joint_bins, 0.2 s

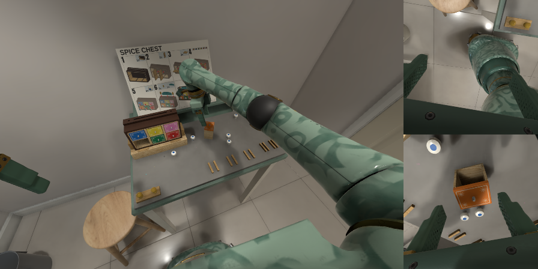R joints 82 8 -64 48 110 -142 -156, 601 -163 936, -12 -24 -96, 90 -43 0, 70. L joints 147 69 -109 137 161 -119 106, 307 275 1125, 0 0 -100, 0 -100 0, 110. Torso joints 313. Base. Head -16 48. Camera 152 -21 1346, 64 -18 -74, -27 -96 0

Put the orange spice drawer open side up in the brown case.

120 132 130 134 116 139 120 162 128 128 128 128 128 128 128 255 128 128 128 128 128 128
